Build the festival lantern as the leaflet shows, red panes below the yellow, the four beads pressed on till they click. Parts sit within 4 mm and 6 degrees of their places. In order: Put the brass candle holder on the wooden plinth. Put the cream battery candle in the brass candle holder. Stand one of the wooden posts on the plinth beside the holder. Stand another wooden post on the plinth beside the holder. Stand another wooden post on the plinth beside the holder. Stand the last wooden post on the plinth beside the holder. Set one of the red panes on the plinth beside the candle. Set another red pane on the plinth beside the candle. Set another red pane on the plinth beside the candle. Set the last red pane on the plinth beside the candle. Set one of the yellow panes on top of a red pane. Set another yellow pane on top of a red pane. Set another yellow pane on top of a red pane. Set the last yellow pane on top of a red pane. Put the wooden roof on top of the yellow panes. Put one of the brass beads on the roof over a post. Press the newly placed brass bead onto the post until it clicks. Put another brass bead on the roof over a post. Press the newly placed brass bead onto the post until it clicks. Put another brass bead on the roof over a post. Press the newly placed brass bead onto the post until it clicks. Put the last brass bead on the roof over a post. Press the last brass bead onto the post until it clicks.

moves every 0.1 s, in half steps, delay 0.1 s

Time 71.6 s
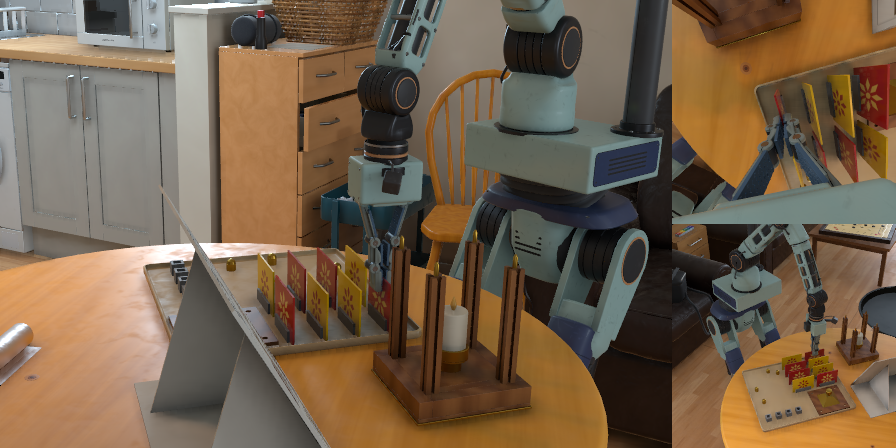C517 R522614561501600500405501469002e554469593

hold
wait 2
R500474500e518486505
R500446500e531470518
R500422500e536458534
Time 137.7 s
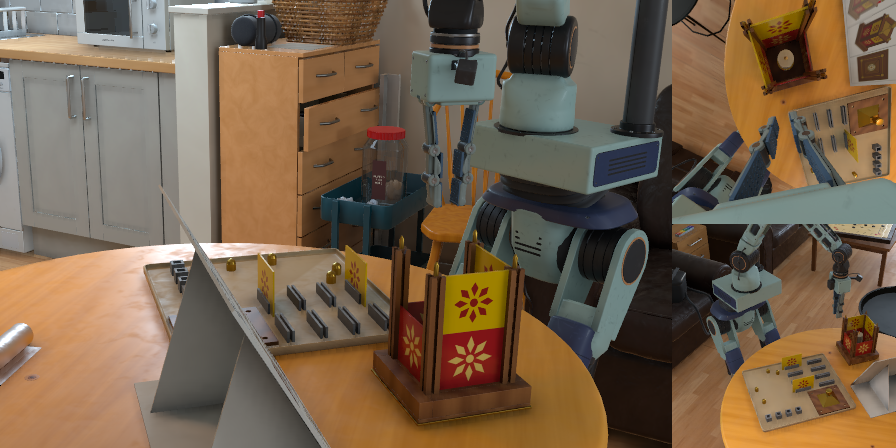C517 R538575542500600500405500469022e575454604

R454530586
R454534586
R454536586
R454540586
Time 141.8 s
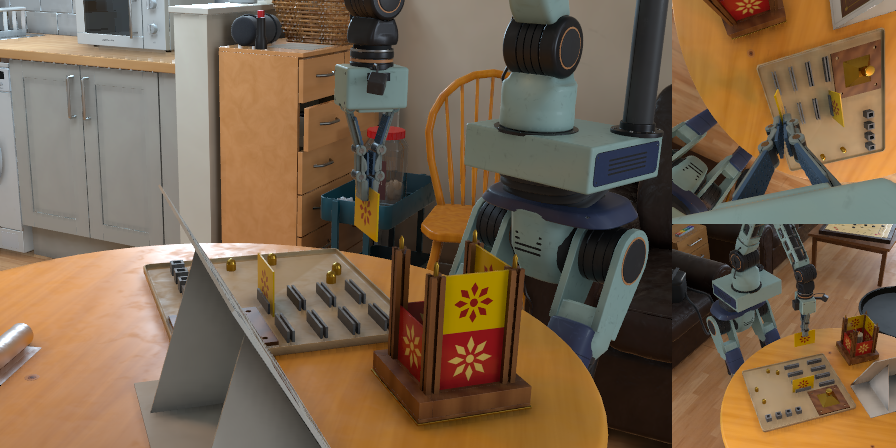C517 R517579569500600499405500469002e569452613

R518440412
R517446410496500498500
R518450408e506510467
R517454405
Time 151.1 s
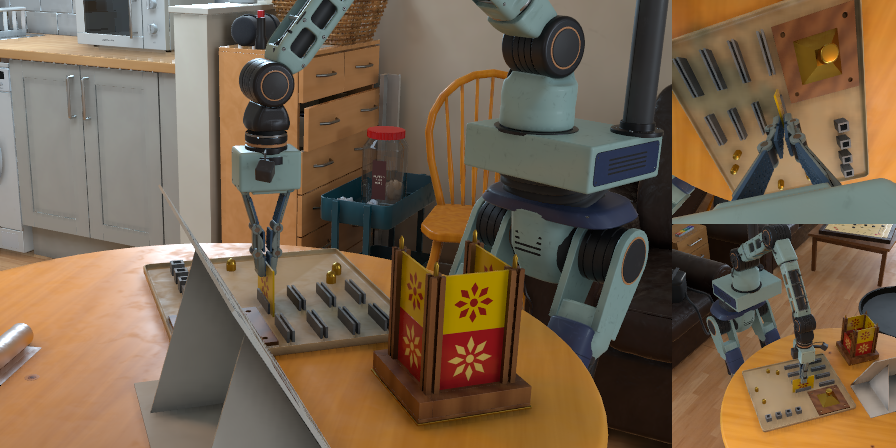C517 R478615575500600501405500469002e532481601

hold
hold
hold
R500478500
R500456500500498500500
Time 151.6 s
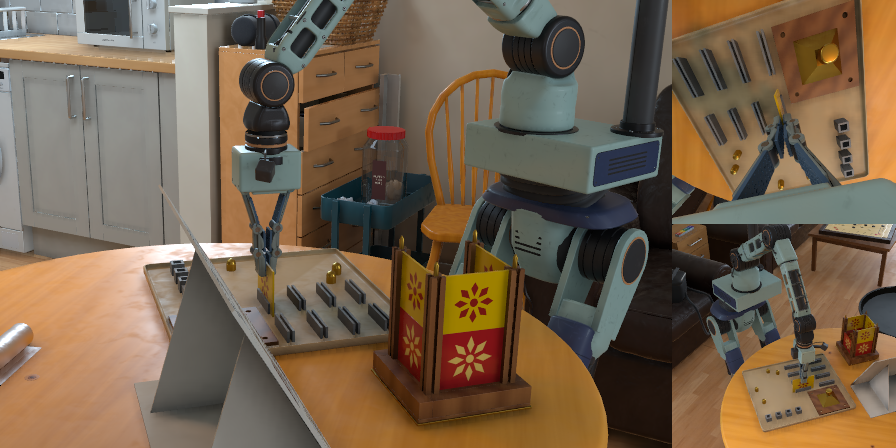C517 R478613575500600500405500469002e533480602

R503450499500496500500
R505458496501492498500
R514452487501480498500
R525442477501470498500
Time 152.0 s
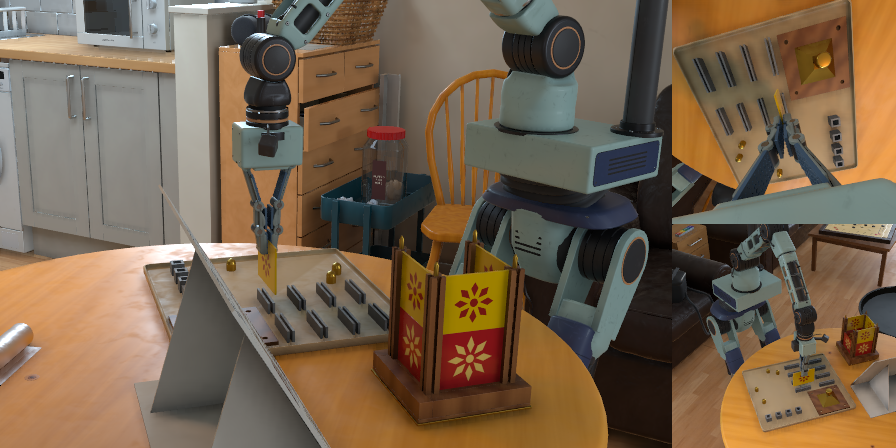C517 R479602574501600501408501461002e537474604

R536438469501464498500
R540440462501462498500
R544444457501462498500
R548446455500462496500e535476498
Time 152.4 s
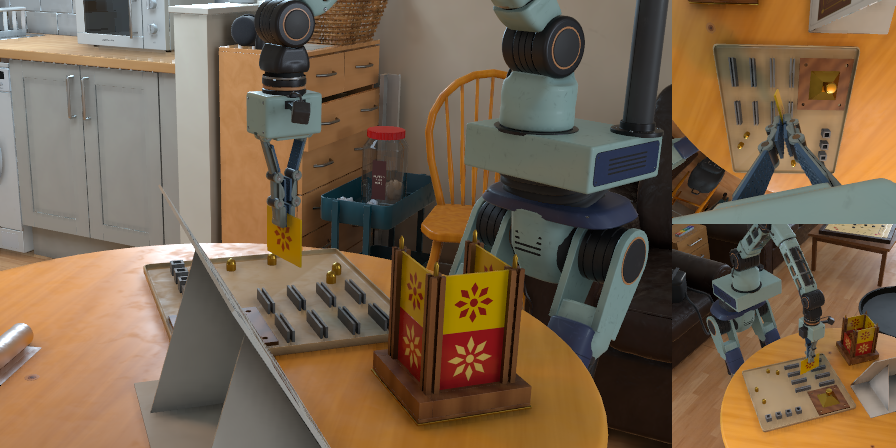C517 R488589566501600501422501438002e545467606

R549448453500462496500
R549450453499464497500
R549452453499464497500
R551454452499462497500
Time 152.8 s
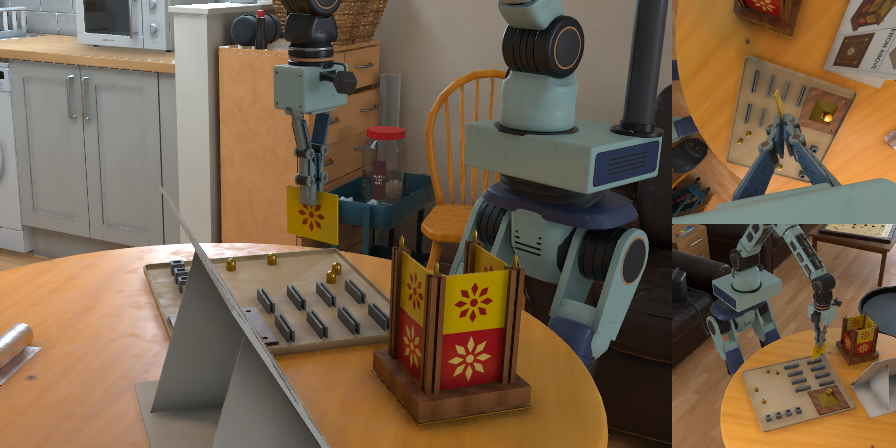C517 R498578556503600501442503418002e552463606

R550456451501462498500
R552458450501462498500
R553458449499462497500
R552462450499464497500
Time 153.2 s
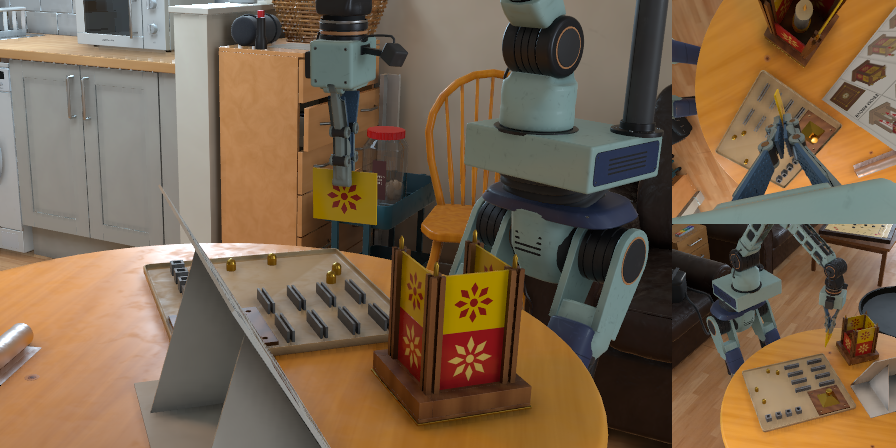C517 R510569545503600502468503405002e556460605

R553462449499462497500
R554464447499462497500
R554468447497462496500
R557472446497462496500
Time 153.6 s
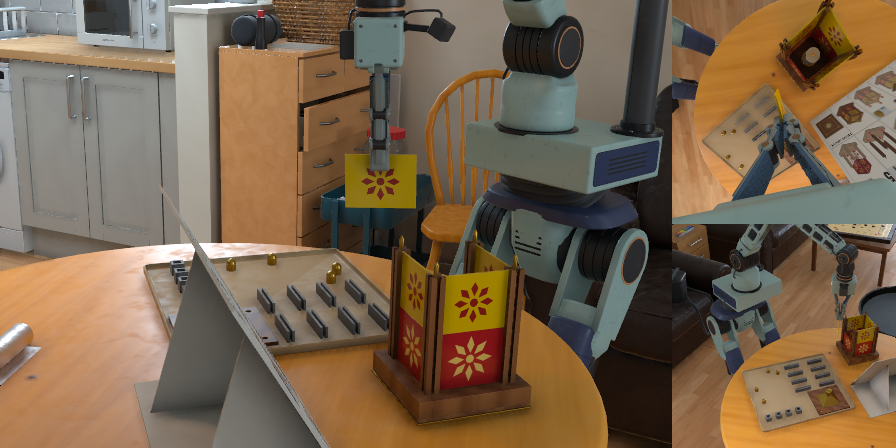C517 R521561534504600503496503400002e559460603

R559478445499464497500
R557486446499464497500
R548502455499468497500
R535518466497474496500
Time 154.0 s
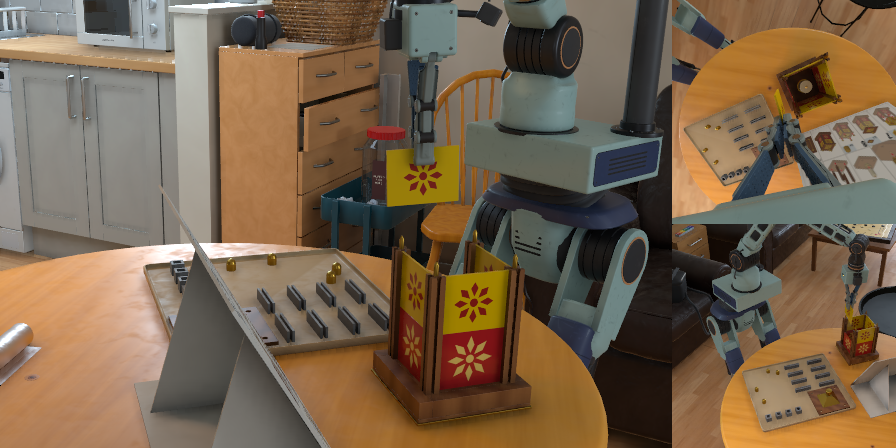C517 R533558523505600504523502403002e561462598

R518526482497484496500
R505526494498492499500
R500516500
hold
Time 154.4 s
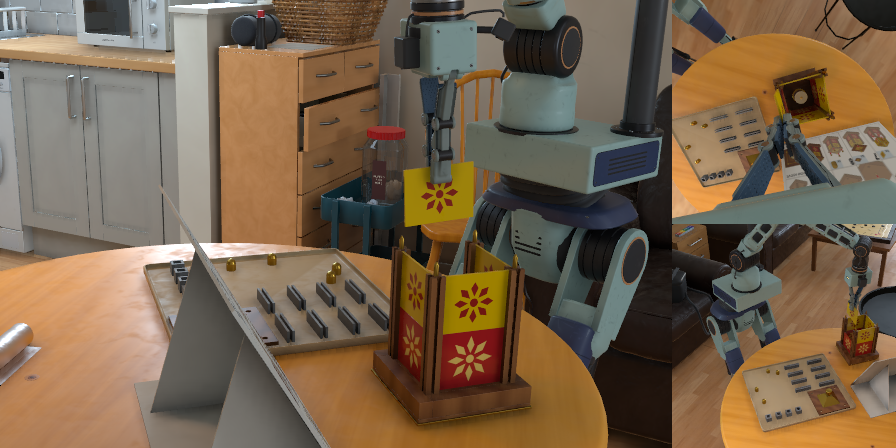C517 R535563521506600503531501405002e559464596

R500500500
hold
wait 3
R500508500
R498518499
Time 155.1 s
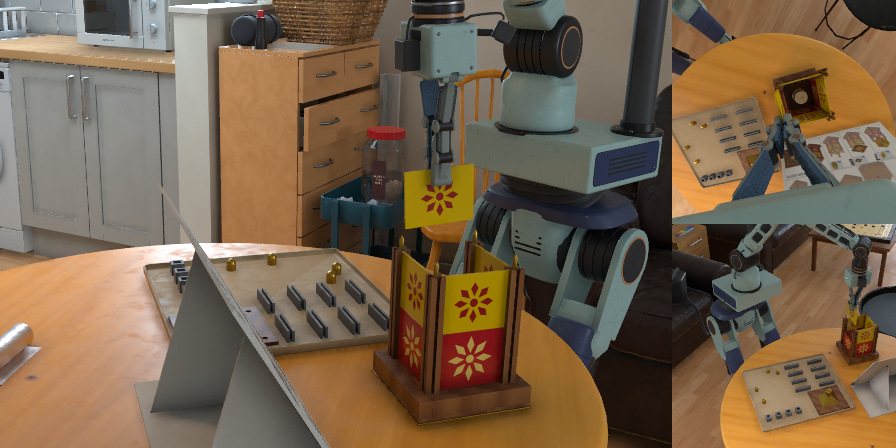C517 R536564521506600503531501405002e559464596

R498522499
R500522500
R500522500
R500522500
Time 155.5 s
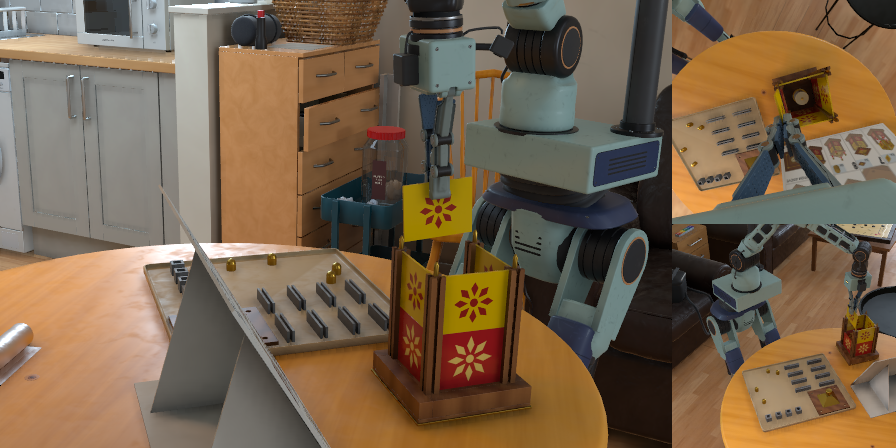C517 R535569520506600503531501405002e558465594

R500520500
R500520500
R500512500
hold
